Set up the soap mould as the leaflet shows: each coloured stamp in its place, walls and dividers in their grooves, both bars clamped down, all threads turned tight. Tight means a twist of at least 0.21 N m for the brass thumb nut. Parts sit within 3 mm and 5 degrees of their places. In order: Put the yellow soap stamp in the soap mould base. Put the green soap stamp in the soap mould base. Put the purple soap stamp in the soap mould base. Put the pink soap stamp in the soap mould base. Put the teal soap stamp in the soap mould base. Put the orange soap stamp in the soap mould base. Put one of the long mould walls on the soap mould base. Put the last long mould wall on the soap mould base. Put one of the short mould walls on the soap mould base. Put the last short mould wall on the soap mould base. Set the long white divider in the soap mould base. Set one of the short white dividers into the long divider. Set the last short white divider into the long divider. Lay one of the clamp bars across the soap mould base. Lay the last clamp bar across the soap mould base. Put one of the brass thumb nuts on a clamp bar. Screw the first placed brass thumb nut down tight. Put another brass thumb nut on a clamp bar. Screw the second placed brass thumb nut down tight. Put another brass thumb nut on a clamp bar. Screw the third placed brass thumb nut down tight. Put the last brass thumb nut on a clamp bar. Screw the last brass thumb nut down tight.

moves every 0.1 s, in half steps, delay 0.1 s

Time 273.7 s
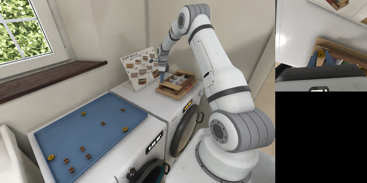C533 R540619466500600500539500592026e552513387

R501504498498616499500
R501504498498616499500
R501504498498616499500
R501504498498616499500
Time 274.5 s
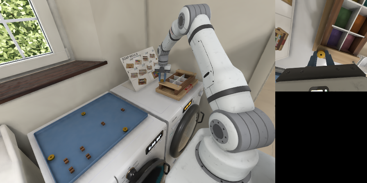C533 R540619466499600500590501457026e553513387

R500504497498616499500
R500504497498616499500
R498504499498616499500
R498504499498616499500
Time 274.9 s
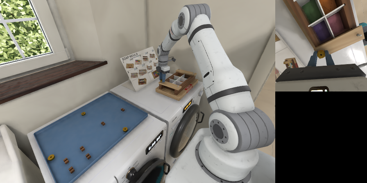C533 R540619466500600501532501405026e552513387

R498504499498618499500
R498504499498618499500
R498504499500616500500
R500504500500616500500
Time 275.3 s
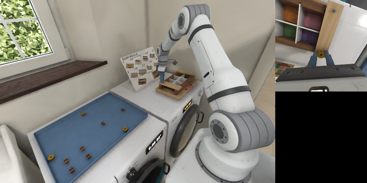C533 R540619466500600500453500412026e552513387

R500504500498610499500
R500504500498572499500
R500504500500530500500
hold
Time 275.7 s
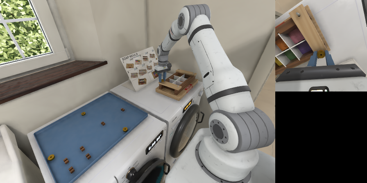C533 R540619466500600500408500462026e552513387

hold
R500502500500500500510
R500502500500500500508
hold
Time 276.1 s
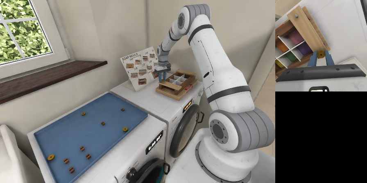C533 R540619466500600500407500464027e552513387

hold
R500500500500494500500
R500500500500456500500
R500500500500412500500
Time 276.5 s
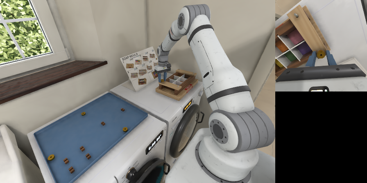C533 R540620466500600500408500461034e552513387

R500500500500386500500
R501500498502382501500
R500500500500382503500
R500498500499384502500
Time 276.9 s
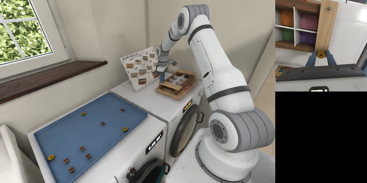C533 R540620466500600501462501408034e552513387

R500500500500382500500
R500500500500382500500
R501500498499382502500
R500500500499382502500
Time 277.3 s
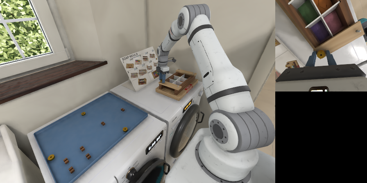C533 R540620466500600500541500409034e552513387

R500500500499382502500
R500498500502382501500
R500498500502382501500
R500500500500384500500
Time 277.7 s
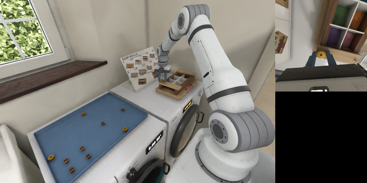C533 R540620466500600501595500469034e552513387

R500500500499384502500
R500500500499382502500
R501500498500382500500
R501500498500382500500
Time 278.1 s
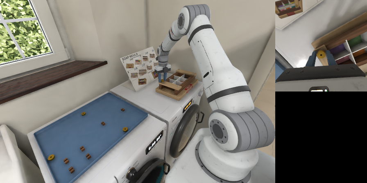C533 R540620466500600500588500548034e552513387

R500500500500382500500
R500500500500382503500
R500500500500382503500
R500498500500382500500
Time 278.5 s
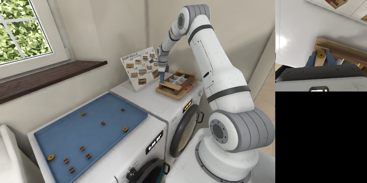C533 R540620466499600500524500597034e552513387

R500498500500382500500
R500500500500382500500
R500500500500382503500
R500500500500382503500
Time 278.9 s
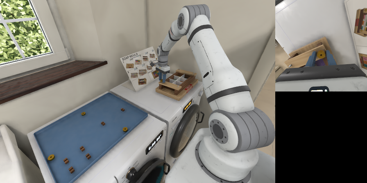C533 R540620466500600500445500584034e552513387

R500498500500384500500
R501498498500390500500
R500500500500428500500
hold
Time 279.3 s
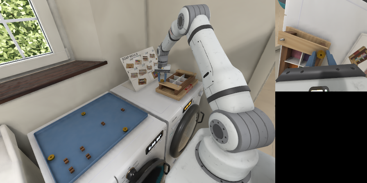C533 R540620466500600500402500521034e552513387

R500500500500496500500
R500498500500500500466
hold
hold
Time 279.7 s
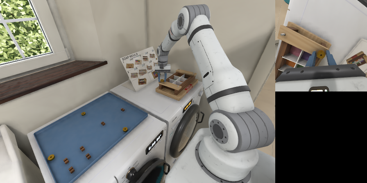C533 R540620466501600500401501516029e552513387

hold
R500500500500508500500
R500500500500546500500
R500500500500588500500
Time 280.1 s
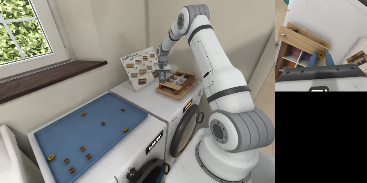C533 R540620466500600500402501520026e552513387

R500500500500612500500
R500500500501616498500
R500500500501618498500
R501500498501618498500
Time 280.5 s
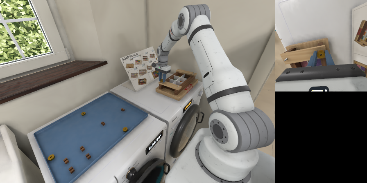C533 R540620466500600500443500582026e552513387

R501500498498618499500
R501500498498618499500
R501500498498618499500
R501500498498618499500
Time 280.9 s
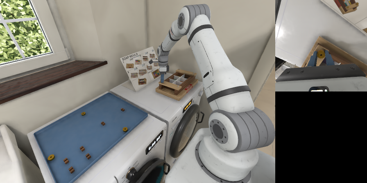C533 R540620466500600500522500598026e552513387

R501500498498618499500
R501500498498618499500
R501500498500618497500
R501500498500618497500
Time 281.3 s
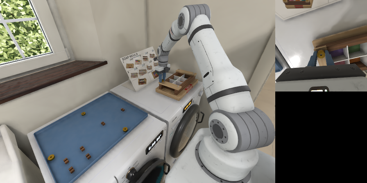C533 R540620466499600500587500550026e552513387

R501500498498618499500
R501500498500618500500
R501500498500618497500
R501500498498618499500
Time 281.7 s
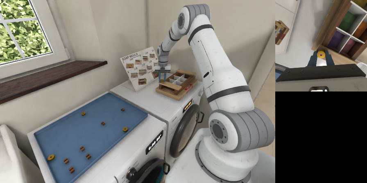C533 R540620466500600501596501471026e552513387

R501500498498618499500
R501500498500618497500
R501498498500616497500
R501498498500616497500
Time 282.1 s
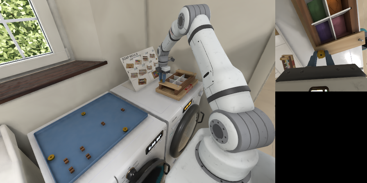C533 R540620466500600500543500410026e552513387

R501498498498618499500
R501498498498618499500
R500498500500618500500
R501498498500618497500
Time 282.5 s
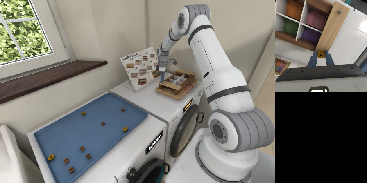C533 R540620466500600500464500407026e552513387

R501498498500618497500
R501498498498610499500
R500498500500572500500
R500498500501530498500
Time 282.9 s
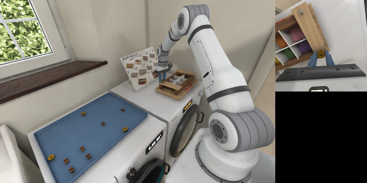C533 R540620466500600500409500459026e552513387

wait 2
R500498500500500500500
hold
R500498500500500500510
R500498500500500500508
